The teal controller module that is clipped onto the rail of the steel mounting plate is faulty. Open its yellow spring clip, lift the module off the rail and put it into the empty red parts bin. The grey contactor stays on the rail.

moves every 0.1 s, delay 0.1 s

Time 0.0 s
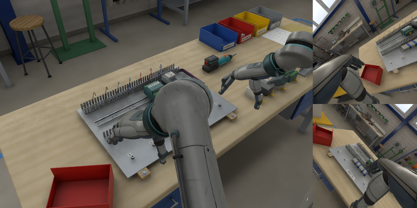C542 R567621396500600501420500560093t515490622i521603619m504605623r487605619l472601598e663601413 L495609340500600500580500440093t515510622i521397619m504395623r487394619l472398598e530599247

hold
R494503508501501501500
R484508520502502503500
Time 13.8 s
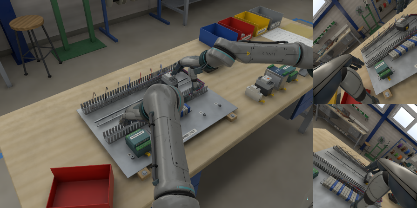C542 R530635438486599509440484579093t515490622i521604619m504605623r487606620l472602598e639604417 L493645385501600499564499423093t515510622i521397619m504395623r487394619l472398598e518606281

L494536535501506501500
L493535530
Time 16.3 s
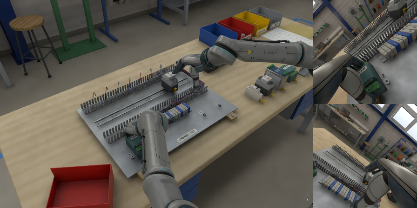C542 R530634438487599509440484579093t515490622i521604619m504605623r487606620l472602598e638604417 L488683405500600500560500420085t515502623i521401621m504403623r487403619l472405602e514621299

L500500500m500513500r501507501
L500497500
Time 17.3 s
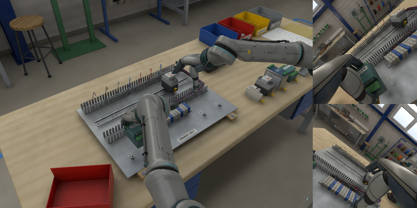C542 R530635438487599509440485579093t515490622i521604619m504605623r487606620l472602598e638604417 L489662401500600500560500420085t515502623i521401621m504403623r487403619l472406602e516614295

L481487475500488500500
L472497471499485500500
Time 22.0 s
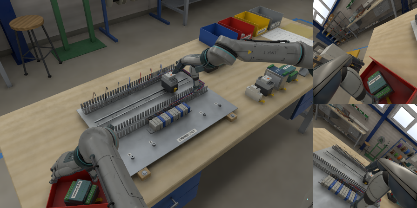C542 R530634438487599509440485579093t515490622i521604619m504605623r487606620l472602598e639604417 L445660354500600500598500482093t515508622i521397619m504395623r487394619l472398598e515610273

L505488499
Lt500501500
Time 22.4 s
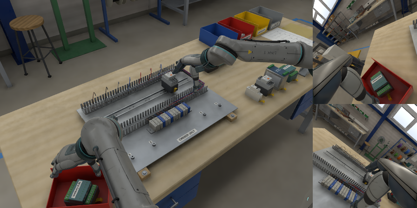C542 R530634438487599509440485579093t515490622i521604619m504605623r487606620l472602598e639604417 L447653353500600500598500482093t515509622i521397619m504395623r487394619l472398598e517608272

hold
hold
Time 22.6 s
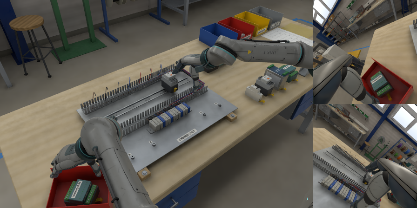C542 R530634438487599509440485579093t515490622i521604619m504605623r487606620l472602598e639604417 L447653353500600500598500482093t515510622i521397619m504395623r487394619l472398598e516608272

hold
hold
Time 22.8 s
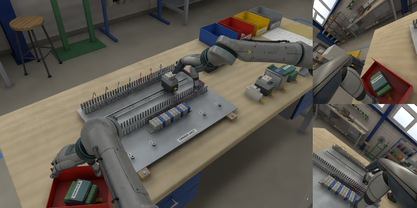C542 R530634438487599509440485579093t515490622i521604619m504605623r487606620l472602598e639604417 L447653353500600500598500482093t515510622i521397619m504395623r487394619l472398598e516608272

hold
hold
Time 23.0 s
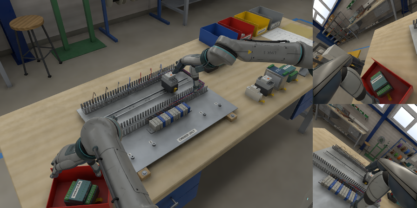C542 R530634438487599509440485579093t515490622i521604619m504605623r487606620l472602598e639604417 L447653353500600500598500482093t515510622i521397619m504395623r487394619l472398598e516608272

hold
hold
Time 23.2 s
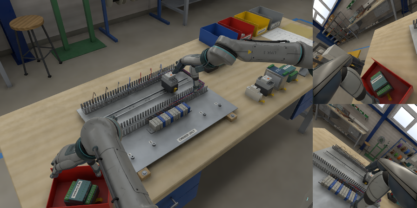C542 R530634438487599509440485579093t515490622i521604619m504605623r487606620l472602598e639604417 L447653353500600500598500482093t515510622i521397619m504395623r487394619l472398598e516608272

done
